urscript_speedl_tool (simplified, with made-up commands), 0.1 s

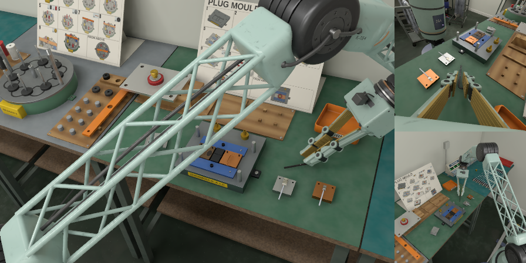R 238 853 712, -70 71 -10, -15 0 99, 17. Base. Camera 1672, -7 72 70, 100 9 0

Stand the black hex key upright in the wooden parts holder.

speedl(in_tool([-0.043, 0.002, 0.029, 0.00, 0.00, 0.00]), a=5)
rq_move(232)
set_base([0.000, 0.000, 0.00])
